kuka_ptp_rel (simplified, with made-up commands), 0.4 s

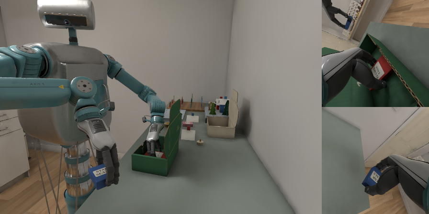R joints 66 71 -75 129 38 -88 93, 431 -342 143, 0 0 -100, 83 -55 0, 66, tips 15 11 124, 20 93 127, 4 91 126. L joints 53 23 -72 91 60 -51 -34, 455 -6 23, 24 1 -97, -2 100 0, 66, tips 16 -6 124, 21 -87 126, 4 -87 126. Torso joints 369. Base. Camera 694 -694 412, -30 93 -23, 95 31 1

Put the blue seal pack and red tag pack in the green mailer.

R: PTP_REL {A1 0.37, A2 -4.87, A3 0.03, A4 0.93, A5 -0.78, A6 -2.88, A7 -0.36}
R: GRIP(50.5)
R: SET_middle({middle_x -0.1, middle_y -1.1, middle_z 0.2})
L: PTP_REL {A1 1.82, A2 0.81, A3 1.02, A4 3.04, A5 0.74, A6 -2.79, A7 2.02}
L: GRIP(65.4)
